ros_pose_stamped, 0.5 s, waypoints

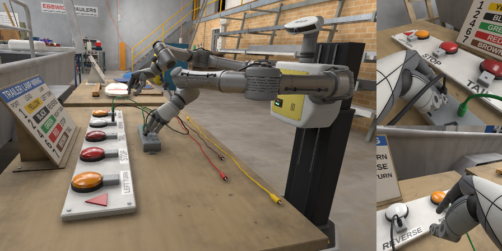R 813 -258 160, 40 29 -87, 69 -72 7, 12, tips 15 31 134, 17 71 135, 7 47 80, -11 44 71. L 783 42 59, 50 -29 -81, -51 -86 -1, 1, tips 16 -38 134, 18 -61 136, 7 -49 67, -11 -47 60. Base. Camera 909 984 370, -29 -91 -29, -96 28 5
right_pose: {position: {x: 0.8132, y: -0.2578, z: 0.1599}, orientation: {x: -0.895, y: -0.367, z: -0.246, w: 0.060}}
right_gripper: {position: 0.0123}
right_thumb: {thumb_x: 0.0153, thumb_y: 0.0307, thumb_z: 0.1340}
right_index: {index_x: 0.0167, index_y: 0.0709, index_z: 0.1352}
right_middle: {middle_x: 0.0067, middle_y: 0.0475, middle_z: 0.0798}
right_ring: {ring_x: -0.0111, ring_y: 0.0438, ring_z: 0.0709}
left_pose: {position: {x: 0.7831, y: 0.0425, z: 0.0589}, orientation: {x: 0.919, y: -0.251, z: 0.295, w: 0.077}}
left_gripper: {position: 0.0006}
left_thumb: {thumb_x: 0.0165, thumb_y: -0.0380, thumb_z: 0.1341}
left_index: {index_x: 0.0177, index_y: -0.0610, index_z: 0.1355}
left_middle: {middle_x: 0.0072, middle_y: -0.0486, middle_z: 0.0674}
left_ring: {ring_x: -0.0108, ring_y: -0.0465, ring_z: 0.0600}
base: {forward: 0.0000, left: 0.0000, turn_left: 0.000}

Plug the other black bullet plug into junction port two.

right_pose: {position: {x: 0.8143, y: -0.2578, z: 0.1589}, orientation: {x: -0.895, y: -0.367, z: -0.246, w: 0.060}}
right_gripper: {position: 0.0127}
right_thumb: {thumb_x: 0.0154, thumb_y: 0.0299, thumb_z: 0.1338}
right_index: {index_x: 0.0162, index_y: 0.0713, index_z: 0.1353}
right_middle: {middle_x: 0.0063, middle_y: 0.0474, middle_z: 0.0794}
right_ring: {ring_x: -0.0112, ring_y: 0.0436, ring_z: 0.0708}
left_pose: {position: {x: 0.7841, y: 0.0417, z: 0.0497}, orientation: {x: 0.920, y: -0.251, z: 0.291, w: 0.076}}
left_gripper: {position: 0.0000}
left_thumb: {thumb_x: 0.0195, thumb_y: -0.0661, thumb_z: 0.1230}
left_index: {index_x: 0.0226, index_y: -0.0331, index_z: 0.1225}
left_middle: {middle_x: 0.0072, middle_y: -0.0482, middle_z: 0.0679}
left_ring: {ring_x: -0.0108, ring_y: -0.0464, ring_z: 0.0603}
